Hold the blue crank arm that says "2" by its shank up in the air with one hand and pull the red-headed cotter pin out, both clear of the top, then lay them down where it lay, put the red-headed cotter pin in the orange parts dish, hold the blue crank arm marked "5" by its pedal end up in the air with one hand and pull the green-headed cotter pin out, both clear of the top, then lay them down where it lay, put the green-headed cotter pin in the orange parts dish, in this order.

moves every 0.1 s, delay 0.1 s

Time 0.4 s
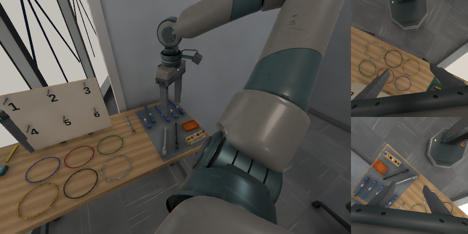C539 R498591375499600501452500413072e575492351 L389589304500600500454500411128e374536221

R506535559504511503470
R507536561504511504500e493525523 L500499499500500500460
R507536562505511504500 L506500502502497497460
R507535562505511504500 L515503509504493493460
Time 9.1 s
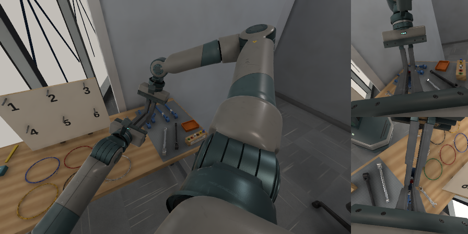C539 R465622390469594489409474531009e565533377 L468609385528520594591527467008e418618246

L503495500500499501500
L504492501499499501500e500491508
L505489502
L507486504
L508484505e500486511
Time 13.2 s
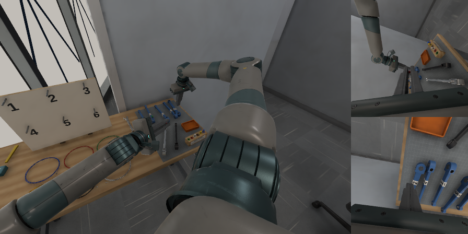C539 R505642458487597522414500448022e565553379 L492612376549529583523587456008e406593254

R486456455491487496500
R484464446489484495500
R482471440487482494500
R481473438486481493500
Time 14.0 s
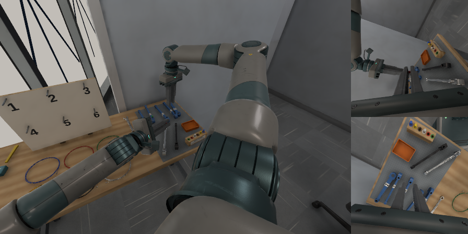C539 R493622427497600496436494423022e564544379 L492612377549529583523587456008e407593254

R482472436486481494500
R482472437486481494500
R482472438486482493500
R482472439486482493500
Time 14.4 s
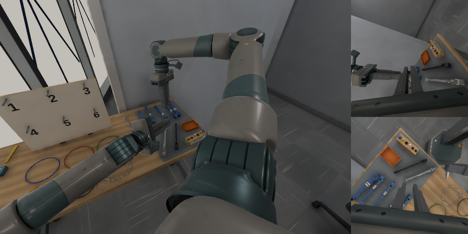C539 R487614407506598482453487413022e559535380 L492612377549529583523587456008e407593254

R482472439486482493500
R483476440486482494500
R492493444488485495500
R502512450491488496500
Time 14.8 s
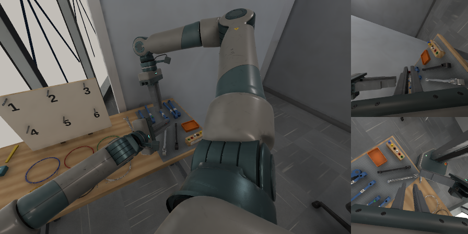C539 R482606388519593470470477408022e548523380 L492612377549529583523587456008e407593254

R509525462
R512527475
R509519486
R505509493499500501500
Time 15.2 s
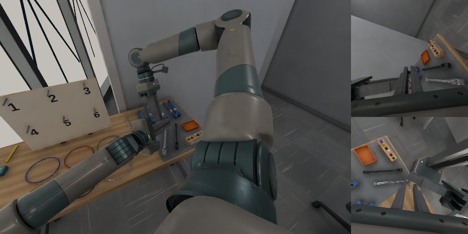C539 R484613377524591467477472407022e546524381 L493613377549529583523587456008e407593254

hold
hold
hold
hold
R501502499
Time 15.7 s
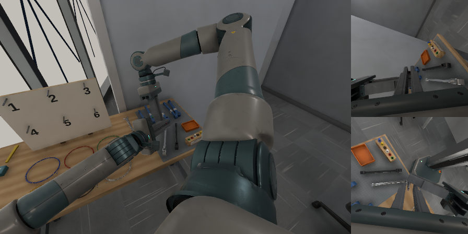C539 R484614376524591466477471407022e547526381 L492612377549529583523587456008e407593254

R501505499
R501505498
R501503498
hold
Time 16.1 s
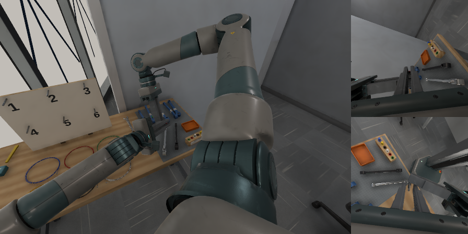C539 R484616376524591466477471407022e547527381 L492612377549529583523587456008e407593254

hold
hold
R500499499500500500478
hold
hold
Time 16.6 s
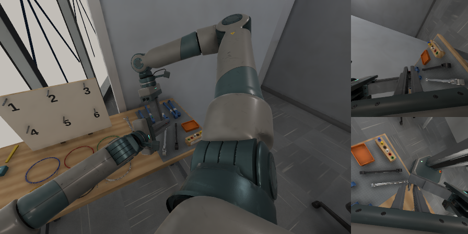C539 R484616376524591466477471407018e547527381 L492612377549529583523587456008e407593254

hold
L501499499500500500520
R501498498
hold
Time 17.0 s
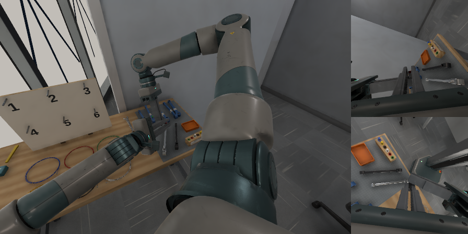C539 R484616376524591466477471407007e547527381 L492612377549529583523587456028e407593254

hold
L499498496
L492494484
R502500502501499500500 L484489470
R509505515502495503500 L478485459e468499472
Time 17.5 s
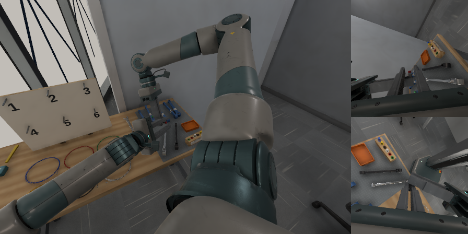C539 R484616376524591466477471407007e547527381 L492612376549529583523587456028e406593253

R516511532504489506500 L477484457e467497471
R524518548506484509500 L484488469500500500500e476495479
R529521557507481509500
R530521558508481509500 L499497494
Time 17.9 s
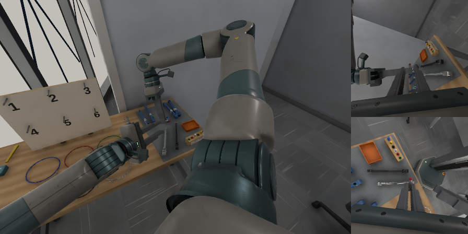C539 R489619385522593471488473405007e553532382 L485608364548529583523587456028e396593244

R529520556508481509500
R525519552508482509500
R524518550508482508500e523587492
R524519549508483508500e515580490
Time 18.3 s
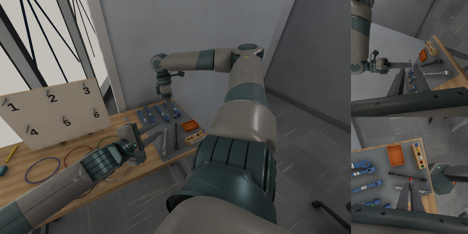C539 R497626403516597482511480403007e564551380 L484607362548529583523587456028e395593243

R529520553508482508500e513558488
R531522556508481509500e512542488
R531527557508481509500
R528534552508482508500
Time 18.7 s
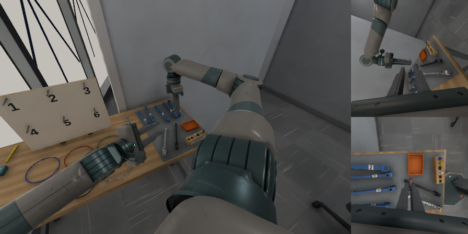C539 R505633421508599492532490406007e569574376 L484607362548529583523587456028e395592243

R520545538507487506500
R512553522
R506550509
R502539502
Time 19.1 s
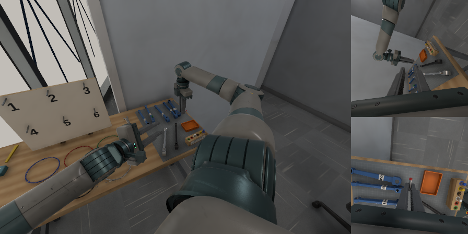C539 R512646435500600498547498412007e570582374 L484607362548529583523587456028e394592243

R501522499
hold
hold
hold
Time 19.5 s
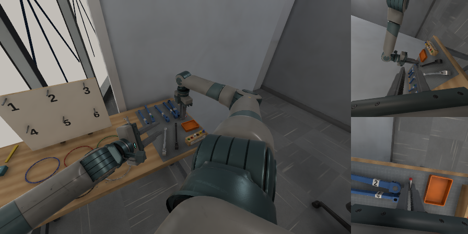C539 R512657435500600500548500412007e570586373 L484607362548529583523587456028e395592243

hold
R500498499500500500510
hold
hold
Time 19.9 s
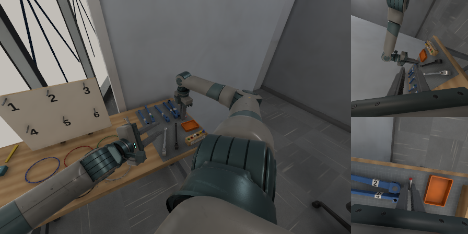C539 R512657436500600500548500412018e570586373 L484607362548529583523587456028e394592243

hold
R501488498
R501469498
R500458500501504501500
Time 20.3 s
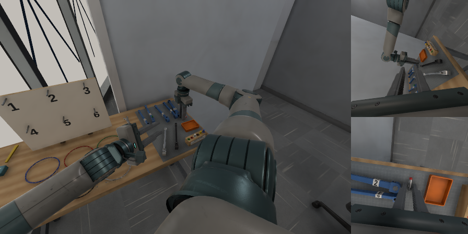C539 R512656436500600500548500412017e570586373 L484607362548529583523587456028e394592243

R497459503501511502500
R495471506501518503509
R494483509501522504500
R494492510501524504500
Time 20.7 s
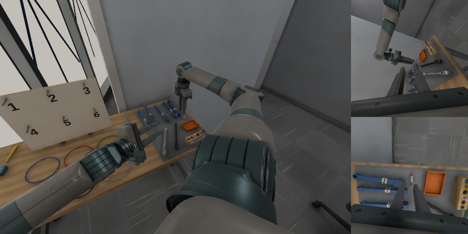C539 R511644437498600501536502407026e571582374 L484607362548529583523587456028e394592243

R494497510501525504500
R494498510502525504500
R494498511502525504500
R493499510502525504500
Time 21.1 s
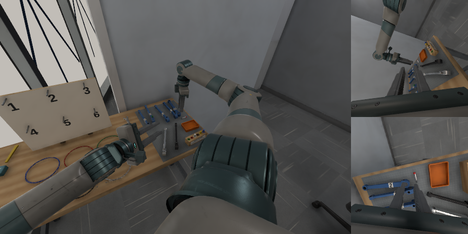C539 R509643441494600504509504400026e569583374 L484607362548529583523587456028e394592243

R493498511502525504500
R494499510502525504500
R494498511502525504500
R494498510502525504500
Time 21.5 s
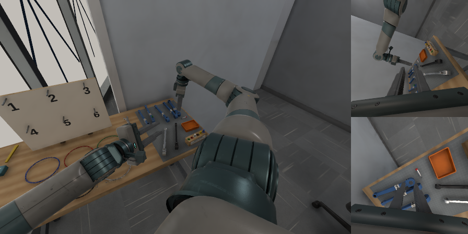C539 R506643446491599508476506403026e567585375 L484607362548529583523587456028e395592243

R494498511502525504500
R494499510502525504500
R494498511502525505500
R494498511502525505500
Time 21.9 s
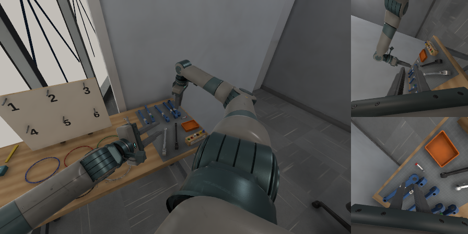C539 R504643450490599513449506414026e565586375 L484607362548529583523587456028e395592243

R495498511501525505500
R495499511501525504500
R495498510502525504500
R494498510502525504500
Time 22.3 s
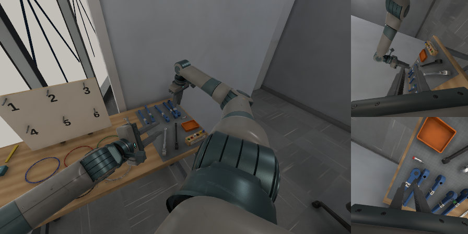C539 R503643453489598516429504429026e563588375 L484607362548529583523587456028e395592243

R495498510502525504500
R495498511502525504500e488504503
R495498510502523504500
R496498508502518503500
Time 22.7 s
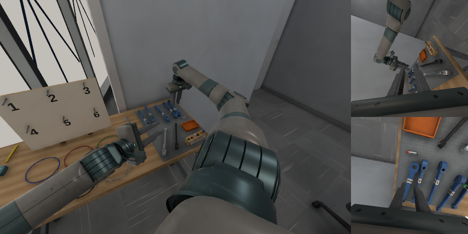C539 R501643457490597521412502452026e560590376 L484607362548529583523587456028e395592243

R498498504501511502500
hold
hold
hold
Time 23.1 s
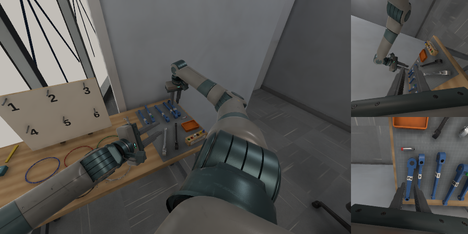C539 R500643459491597523407500464026e558591376 L484607362548529583523587456028e395592243

R501515498
R502530498501499500500
R502539498
R502534499
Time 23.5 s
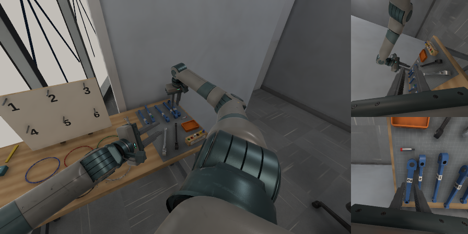C539 R500648459491597524407500464026e558593376 L484607362548529583523587456028e395592243

R501522498
hold
R500502498500500500500
hold
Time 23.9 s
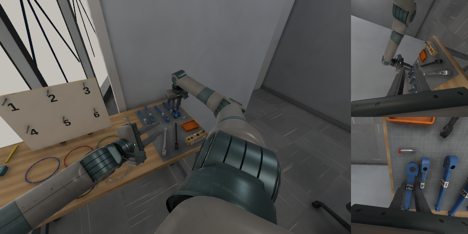C539 R500656459491597524407500463026e557597374 L484607362548529583523587456028e395592243

hold
hold
R501498499500500500473
hold
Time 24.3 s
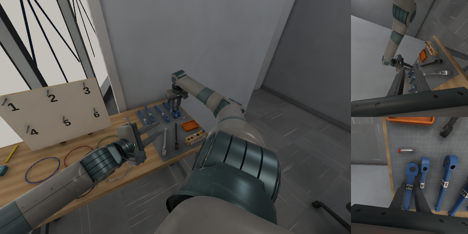C539 R500656459491597524407500463022e557597374 L484607362548529583523587456028e395592243

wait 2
R501488498
R501470498
R498451495500499501500
R493438487500496501500
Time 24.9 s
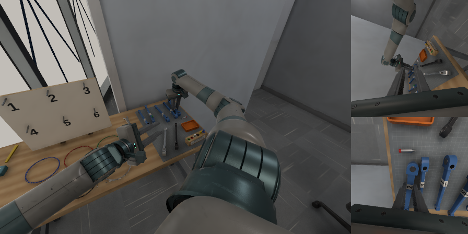C540 R500652459491597524407500463018e558594375 L484607362548529583523587456028e395592243

R485438475500492502500
R477445462499488503500
R471453452498485505500
R467459447498483505500
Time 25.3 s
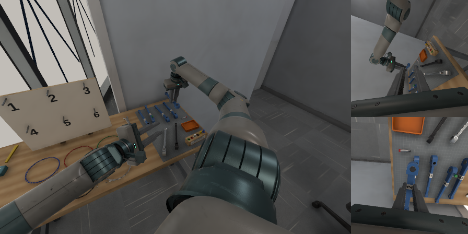C539 R496635453487596523410499457018e561589376 L484607362548529583523587456028e395592243

R466462444498482506500
R465463443498482505500
R465463443498482506500
R465462443498482506500e501486504
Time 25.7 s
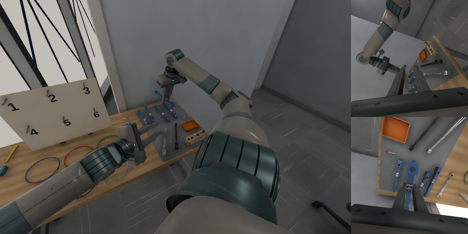C539 R485623436478596518420493441018e562589375 L484607362548529583523587456028e395592243

R465463443498482506500e503477506 L492494499502499503500
R465463443498481505500e500473508 L477485501504497507500
R466463442497482505500e497476508 L461476503506495512500
R466463443497482506500e491483508 L450469504508494515500
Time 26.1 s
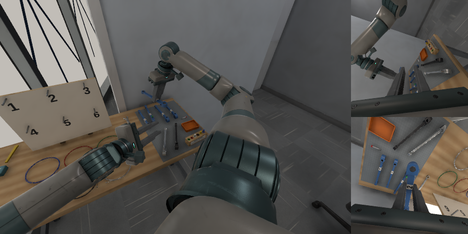C539 R473611419470595512434488426018e563583377 L482606362547529584521588458028e393591242

R466463444498482506500e486484509 L445466505509494517500
R466463444498482506500 L443464505509494518500
R467463444498482506500e485477510 L443464505509494518500
R469464446498483506500e481482510 L445465504509494518500e485476487
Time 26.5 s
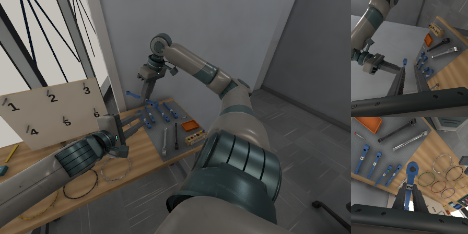C539 R462600401463593503451483415018e560577380 L465596365536528589507594467028e387581239

R471466449498484506500 L448466504509494517500e487484487
R471467451498485505500 L450468504509494516500
R472470454498485505500e459509509 L453470504508494515500
R480477467e470505506 L466478502
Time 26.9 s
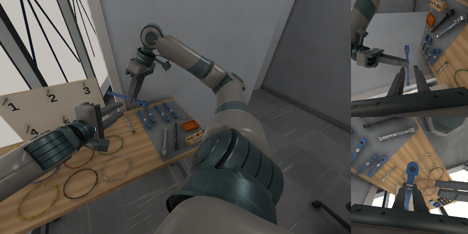C539 R452589385458591494468479408018e552574383 L447585367525525594490597477028e381574234

R489486481e485501503 L482487500503497506500
Re495500501
hold
hold
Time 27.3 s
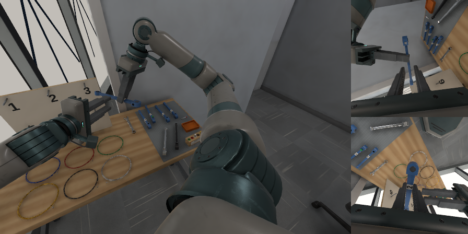C539 R447585377456589489477477405018e545575385 L439580368519523596482596481028e380570232

hold
hold
hold
L501499498
